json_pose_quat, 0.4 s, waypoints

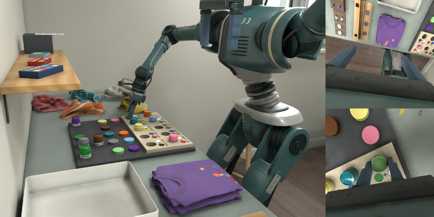R 393 -389 767, 30 -7 -95, -21 -98 0, 37. L 367 303 1161, 0 0 -100, 0 -100 0, 110. Base. Camera 739 903 1213, -35 -89 -30, -93 36 2
{"right": {"position": [0.393, -0.389, 0.767], "rotation": [0.018, 0.982, -0.103, 0.156], "gripper": 0.037}, "left": {"position": [0.367, 0.303, 1.161], "rotation": [0.000, -1.000, -0.001, 0.000], "gripper": 0.110}, "base": [0.000, 0.000, 0.000]}

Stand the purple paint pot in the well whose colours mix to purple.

{"right": {"position": [0.402, -0.389, 0.771], "rotation": [0.016, 0.983, -0.100, 0.151], "gripper": 0.052}}
